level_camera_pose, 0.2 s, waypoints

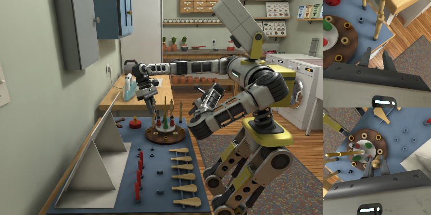R -44 406 1021, 29 94 -18, -53 0 -84, 16. L 175 465 1154, -45 74 49, 74 0 68, 33. Base. Camera 562, 0 35 94, 100 0 0
R489601505529594482447500416016 L544616539455574549574500568033 B500500500

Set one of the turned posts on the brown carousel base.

R492604501530594483450500413000
